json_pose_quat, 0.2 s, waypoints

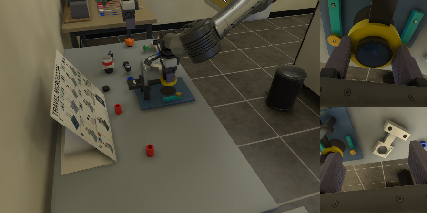R 489 -84 296, 0 0 -100, 0 -100 0, 94. L 357 116 103, 0 0 -100, -1 -100 0, 61. Base. Camera 645 1016 694, -21 -74 -64, -96 27 -1
{"right": {"position": [0.489, -0.084, 0.296], "rotation": [0.000, 1.000, 0.000, 0.000], "gripper": 0.094}, "left": {"position": [0.357, 0.116, 0.103], "rotation": [0.000, -1.000, 0.003, 0.000], "gripper": 0.061}, "base": [0.000, 0.000, 0.000]}

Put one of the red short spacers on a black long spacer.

{"right": {"position": [0.489, -0.083, 0.296]}, "left": {"position": [0.360, 0.124, 0.124], "rotation": [-0.001, -1.000, 0.003, -0.004]}}
